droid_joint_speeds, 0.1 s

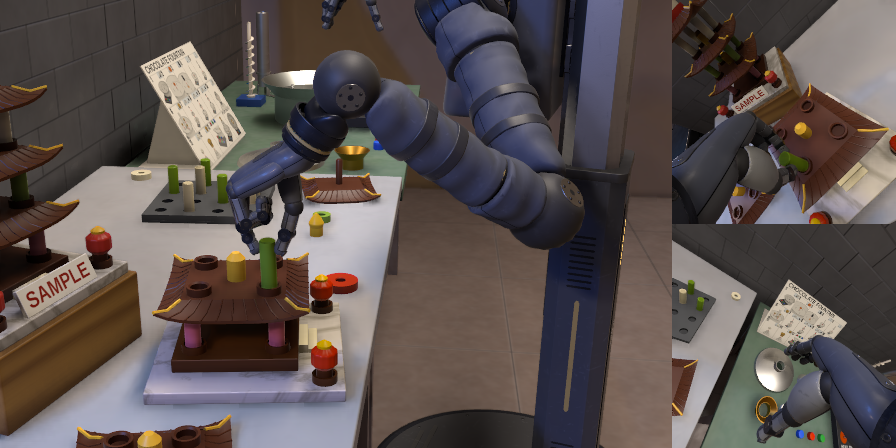R joints 95 84 -74 131 -102 79 -135, 438 -319 316, 0 0 -100, 100 5 0, 96, tips 15 -12 123, 21 106 124, 4 106 125, -13 107 122, -28 104 102. L joints -38 31 80 119 72 -94 -21, 203 582 169, -3 -2 -100, -98 -17 3, 6, tips 15 -32 124, 15 -63 125, 6 -45 64, -10 -42 58, -21 -41 52. Torso joints 672. Base. Camera -232 1452 540, 35 -87 -34, -93 -37 0

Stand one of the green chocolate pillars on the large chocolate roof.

[0.00, 0.00, 0.00, 0.00, 0.00, 0.00, 0.00, 0.00, 0.000, 0.000, 0.000, 0.000, 0.000, 0.000, 0.000, 0.000, 0.000, 0.000, 0.000, 0.000, 0.000, 0.000, 0.000, 0.00, -0.03, -0.03, -0.01, -0.02, 0.03, -0.02, 1.00, 0.000, 0.000, 0.000, 0.000, 0.000, 0.000, 0.000, 0.000, 0.000, 0.000, 0.000, 0.000, 0.000, 0.000, 0.000, 0.000, 0.000, 0.000, 0.00]
